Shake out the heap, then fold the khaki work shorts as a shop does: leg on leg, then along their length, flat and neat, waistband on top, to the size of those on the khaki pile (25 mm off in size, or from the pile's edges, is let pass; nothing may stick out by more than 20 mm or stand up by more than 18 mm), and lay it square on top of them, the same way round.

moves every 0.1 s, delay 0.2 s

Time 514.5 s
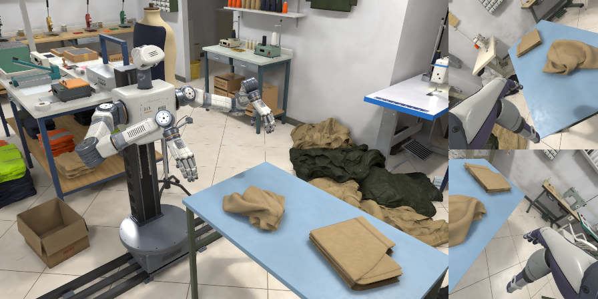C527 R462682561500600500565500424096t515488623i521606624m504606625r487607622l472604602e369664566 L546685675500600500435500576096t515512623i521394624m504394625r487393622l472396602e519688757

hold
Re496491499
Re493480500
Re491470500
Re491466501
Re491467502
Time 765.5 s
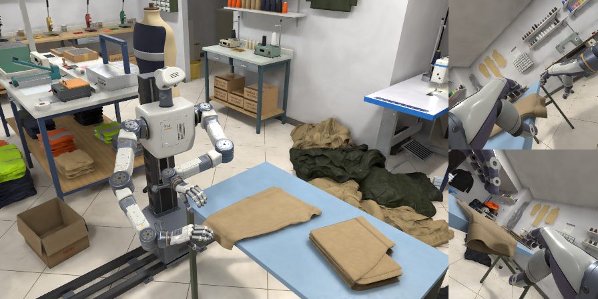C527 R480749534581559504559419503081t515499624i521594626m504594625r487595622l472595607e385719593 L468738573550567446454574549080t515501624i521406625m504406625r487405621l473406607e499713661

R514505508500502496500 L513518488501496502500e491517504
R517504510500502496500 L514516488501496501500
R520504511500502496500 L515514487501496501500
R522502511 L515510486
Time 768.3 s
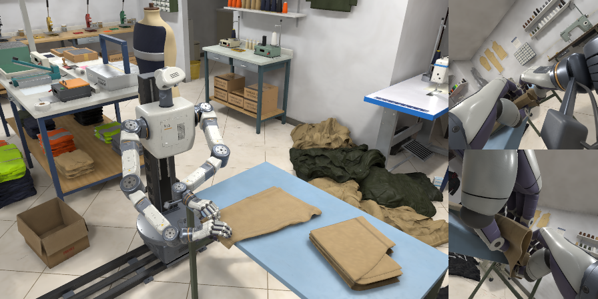C527 R501748542587549499549413500030t515524624i521568625m504572625r488569622l473570609e395726597 L485747558553571453447571547004t517456618i520438623m504435623r487432621l473430609e494720661

R498495498t500498501i500499500m500498500r500495500l500495500 L498495501t499506503i500502500m500501501r500505500l500505500
R498496499t499493503i500501501m500499501r500496500 L498496501t499506503i500501501m500501501l500504500
R499496499t499492503i500502501m500500501r500497500l500497500 L499496501t499506502i500499501
R500497500i500502501r500498500l500498500 L499498501r500502500l500502500
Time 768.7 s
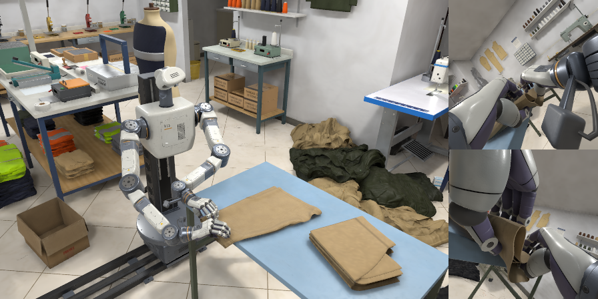C527 R501746541587549498549413500010t516538621i521559623m504565624r488563622l473565609e394725597 L484746559553571453447571547008t516462622i521440624m504437624r487439622l473437609e494719661

R500498500t500496501i500501501r500498500l500498500 L499498501t500503501r500502500l500502500
Rt500490502i500511502m500506501r500509500l500509500 Lt500502501i500500501
Ri500510501l500512500 Lt500503501
R500500500r500510500l500509500
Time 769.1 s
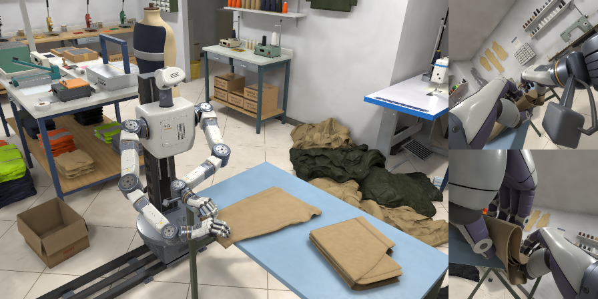C527 R501745541587549498549413500018t515531623i521562625m504566624r488560622l473562609e394724596 L484745559553571453447571547014t516467623i521439624m504438625r487442622l473440609e494719661

Rr500505500l500505500 Lt500501500m500501501r500501500l500501500
hold
Rl500501500
Rt500505500i500498500m500497500r500497500l500498500 Lt500499500i500501500r500501500
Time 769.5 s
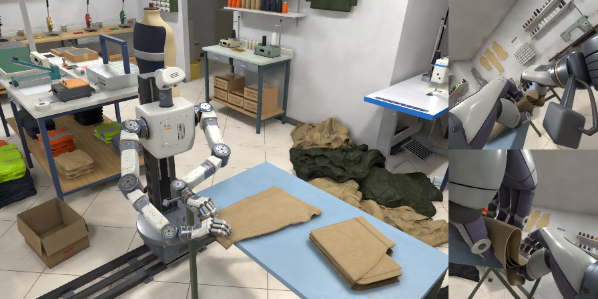C527 R501745541587549498549413500034t515522625i521571625m504571625r487572622l472574609e393724596 L484745559553571453447571547016t515469624i521439625m504438625r487443621l473441609e494719661

Rt500507500i500495500m500495500r500495500l500496500 L499500500t501490498i500505499m500503499l500501500
R499499500i500495500m500495500r500495500l500495500 Lt502478493i500512496m500506497
R499499499t500506500i500495500m500495500r500495500l500495500 L498500501t503468486i499517493m500510496r500501500
Rt500505500i500495500m500495500r500495500l500495500 L498500501t503473486i499516493r500502500l500502500
R499499499t500505500i500495500m500495500r500495500l500494500 L498499501t503475487m501508497
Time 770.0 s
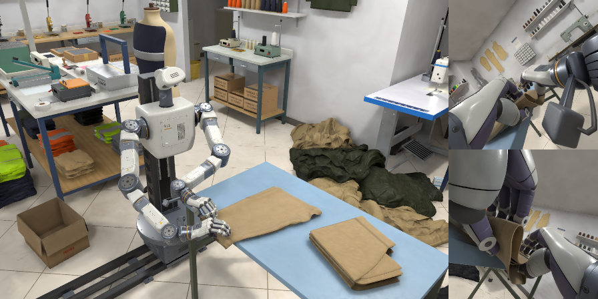C527 R500745541587549498549413500023t515528625i521567625m504566625r487567622l472570609e393724596 L484745559553571453447571547003t516460622i521443624m504441624r487444622l473442609e494719661

Rt500506500i500495500m500495500r500495500l500494500 L498499501t504475487r500502500
Rt500506500i500495500m500495500r500495500l500494500 Lt504474487i500517493m501508497l500502500
Rt500506500i500495500m500495500r500495500l500494500 Lm500509497r500502500
Rt499506500i500494500m500495500r500494500l500494500 Li500518493
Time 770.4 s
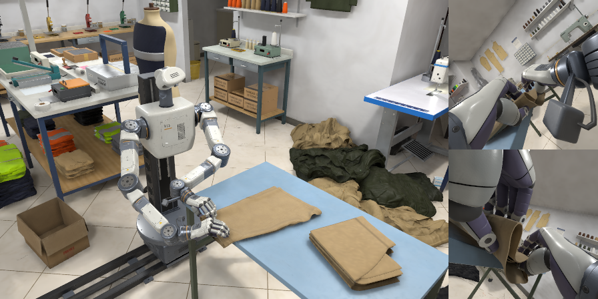C527 R500745541587549498549413500013t515533625i521561626m504561625r487561622l472563610e393724596 L483745559553571453447571547001t516459622i520443624m504442624r487445622l473444609e494719661

Rt499506500i500494500m500494500r500494500l500494500 Lt504474487
Rt500508499i500494499m500494499r500494500l500494500 L499500500i501519493m501509496r501502500l500501500
Rt500508499i500492499m500494499r500494500l500494500 Lt504473486m501510496
Rt500504498i500492498m500493499r500494500l501495500 Lt504472486i501519492l500501500
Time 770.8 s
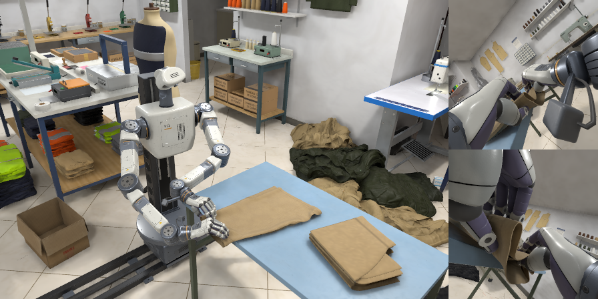C527 R500745541587549498549413500003t515538626i521556626m504556626r487555622l472556610e393724596 L483745559553571453447571547001t515459622i518443625m504443625r487447622l473445609e494719661

Ri500491498m500493499 Li499519492l500501500
Rt500516495i499491497m500495497 Li499520492r500502499
Rt502532489i498487495m501494496 Lm500510495l499501500
Rt504543481i497480491m501491494 Lt503471485
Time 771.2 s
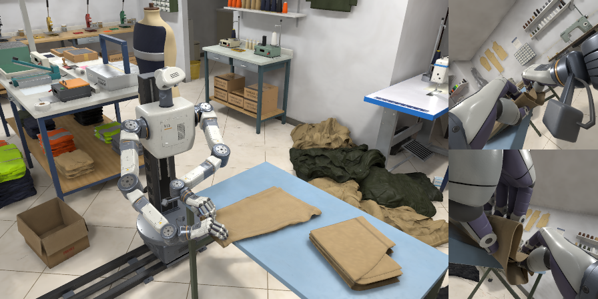C527 R500745541587549498549413500002t515534626i522551626m504551627r487547622l473550610e393724596 L483745559553571453447571547001t516459622i520443625m505443625r488448622l473447609e494719661

Rt505543479i497478490 Lm500510496r500502500l500502500
Ri497477489 Lt501471485i490517493
Rt504542479
R500500500 Lt502471485i492519492m501509496
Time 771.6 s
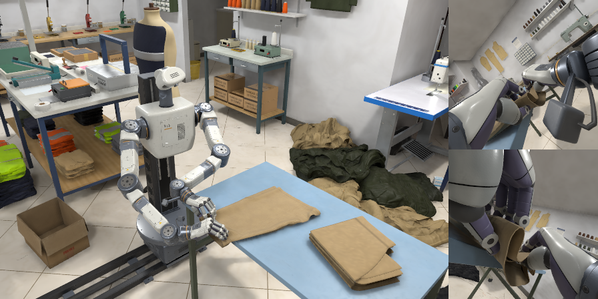C527 R500745541587549498549413500000t516539626i521554627m503552626r487547622l473549610e393724596 L483745559553571453447571547000t519459623i529445625m504445625r488450622l472448609e494719661

Li496522490m501510495r500501500
Lt503472485
hold
hold
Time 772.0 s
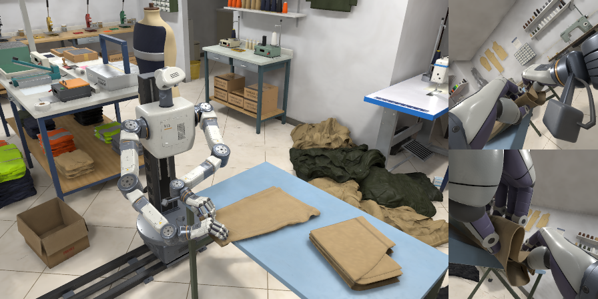C527 R500745541587549498549413500000t516540626i522555627m503552626r487547622l473549610e393724596 L483745559553571453447571547000t518457622i525443626m504445625r488451622l473449609e494719661

R501496500498500501500 L501496501499499502500
R502492501495499502500 L502492502497499504500
R503485502492498504500 L503486503494498507500
R504482502490497505500 L504482505493497509500
R506477503487497506500 L506477506491495511500
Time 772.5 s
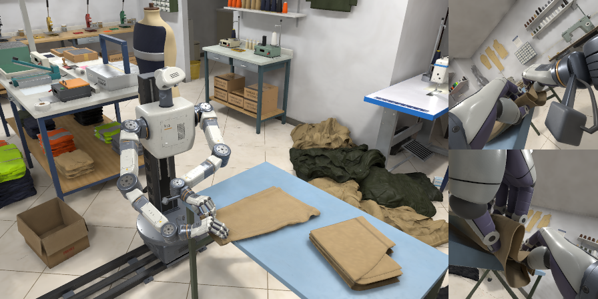C527 R500744541587550498550413502000t516540626i522555627m503552626r487547622l473549610e392723596 L483743560551571452445570546000t518457622i525443626m503445625r488451622l473449609e495719661

R508474505485496507500 L507475508490495513500e514491502
R509472506483496507500 L509474509488495514500e518486502
R510472506483496508500 L509473510487496514500e522482503
R511473507484496508500 L510474511487496514500e522483504
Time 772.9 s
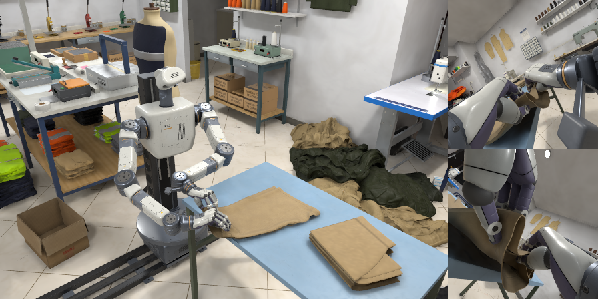C527 R502735542583556492556420520000t517540626i522555627m503552626r487547622l473549610e391717593 L485735562543572445432566533000t517457622i525443626m503445625r488451622l473449609e499718662

R513473507485496508500 L511475512487497514500e523484506
R513473508484496508500 L512476513487497514500e524485508
R514474509484496509500 L512476513487498514500l500501500e522491509
R515475510484496509500 L512477514487498514500e521497511
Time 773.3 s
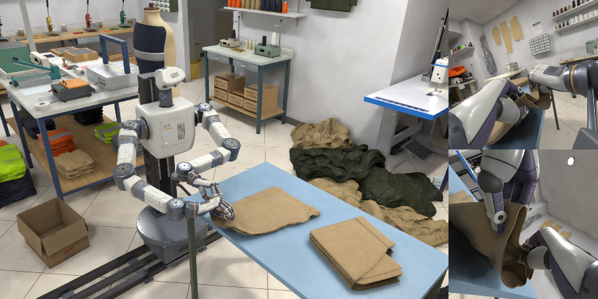C527 R506726545578561485561430537000t517541626i522555627m503552626r487547622l473549610e391707590 L489726565534569436421558520000t517457622i525443626m503444626r488451622l473449609e507711663

R516475510485497509500 L513477514487498514500
R517476511485497510500 L513479515487498514500
R517477511485498511500 L513480515486499514500
R517478511485499512500 L513480515486500514500
